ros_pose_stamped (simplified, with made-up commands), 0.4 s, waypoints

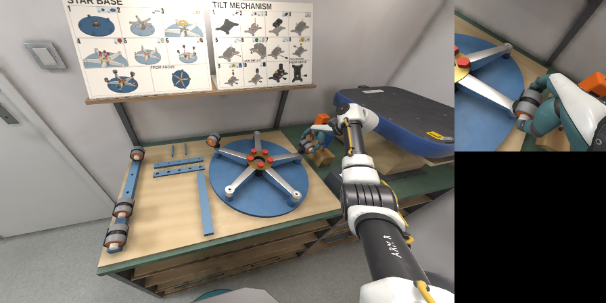R 606 -524 141, -2 23 -97, 100 7 0, 59, tips 15 10 124, 24 83 125, 4 86 125, -10 43 56, -22 42 51. Base. Head -13 35. Camera 138 -24 608, 72 -18 -67, -22 -98 2
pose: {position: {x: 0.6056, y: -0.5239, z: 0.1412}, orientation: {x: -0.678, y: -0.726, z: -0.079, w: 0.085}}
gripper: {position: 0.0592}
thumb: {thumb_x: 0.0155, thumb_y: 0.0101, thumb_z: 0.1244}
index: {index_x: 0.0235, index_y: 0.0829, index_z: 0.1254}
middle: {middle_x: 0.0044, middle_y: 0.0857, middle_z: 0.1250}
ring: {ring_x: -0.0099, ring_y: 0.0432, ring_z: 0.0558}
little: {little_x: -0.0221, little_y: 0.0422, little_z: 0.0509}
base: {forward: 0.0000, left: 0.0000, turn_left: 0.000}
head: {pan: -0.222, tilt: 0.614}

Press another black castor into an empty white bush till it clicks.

pose: {position: {x: 0.6056, y: -0.5236, z: 0.1391}, orientation: {x: -0.679, y: -0.725, z: -0.079, w: 0.086}}
gripper: {position: 0.0870}
thumb: {thumb_x: 0.0154, thumb_y: -0.0083, thumb_z: 0.1231}
index: {index_x: 0.0228, index_y: 0.1005, index_z: 0.1254}
middle: {middle_x: 0.0043, middle_y: 0.1035, middle_z: 0.1250}
ring: {ring_x: -0.0099, ring_y: 0.0412, ring_z: 0.0598}
little: {little_x: -0.0211, little_y: 0.0402, little_z: 0.0539}
